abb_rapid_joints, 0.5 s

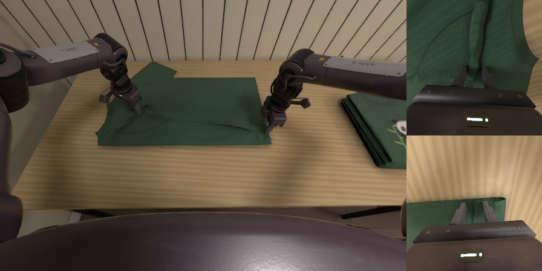R joints 96 42 -118 86 -66 6 44, 526 -259 27, 0 0 -100, -100 -1 0, 39. L joints 95 28 -125 55 -65 21 89, 613 298 28, -1 1 -100, 53 85 0, 36. Torso joints 706. Base. Head 0 58. Camera 126 0 602, 53 0 -85, 0 -100 0
T_ROB_R: MoveAbsJ [96.3,42.1,-117.8,86.1,-66.5,5.9,43.7], vmax, fine, tool0;
T_ROB_R: g_MoveTo 38.7;
T_ROB_L: MoveAbsJ [94.7,27.8,-125.1,55.2,-64.6,21.5,89.1], vmax, fine, tool0;
T_ROB_L: g_MoveTo 36.4;
Set_torso [705.9];
Set_base [0.0,0.0,0.0];
Set_head [-0.1,58.0];

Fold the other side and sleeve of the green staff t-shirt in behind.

T_ROB_R: MoveAbsJ [96.0,40.3,-117.6,82.6,-66.8,7.3,42.3], vmax, fine, tool0;
T_ROB_R: g_MoveTo 43.7;
T_ROB_L: MoveAbsJ [94.7,27.8,-125.6,53.2,-64.5,22.4,87.4], vmax, fine, tool0;
T_ROB_L: g_MoveTo 41.4;
Set_base [-0.1,0.0,0.0];
Set_head [-0.3,57.9];
